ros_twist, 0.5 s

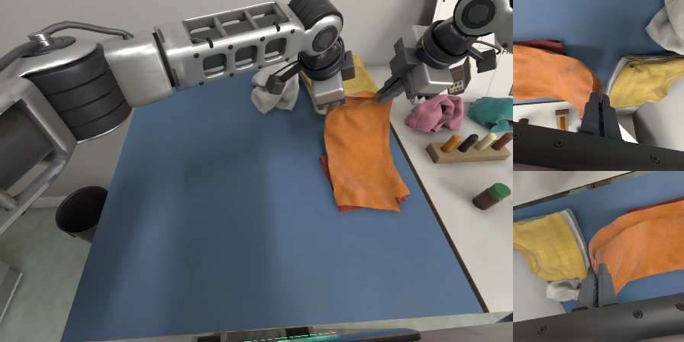R 510 -305 213, 34 14 -93, -94 2 -34, 3. L 513 -199 210, 30 -43 -85, 94 -2 34, 3. Base. Head -5 55. Camera 112 -6 545, 57 -5 -82, -9 -100 0

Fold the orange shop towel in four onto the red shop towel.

right_twist: {linear: {x: 0.029, y: -0.004, z: -0.002}, angular: {x: -0.05, y: -0.05, z: 0.18}}
right_gripper: {position: 0.002}
left_twist: {linear: {x: 0.003, y: -0.005, z: -0.002}, angular: {x: -0.06, y: 0.07, z: 0.16}}
left_gripper: {position: 0.003}
cmd_vel: {linear: {x: 0.000, y: 0.000}, angular: {z: 0.000}}
head: {pan: 0.00, tilt: 0.00}
